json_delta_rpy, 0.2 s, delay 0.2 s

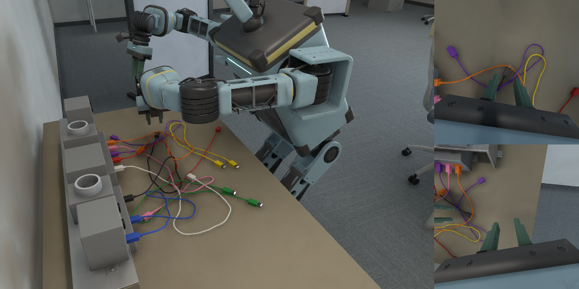R 449 -364 192, 28 10 -96, 33 -94 -1, 32. L 441 -149 86, -8 -43 -90, -99 16 1, 32. Base. Camera 677 968 680, -34 -78 -53, -92 40 0

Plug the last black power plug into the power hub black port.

{"left": {"position": {"x": -1.1, "y": -2.9, "z": -5.6}, "rotation": {"roll": 0.2, "pitch": 0.1, "yaw": -0.2}}}
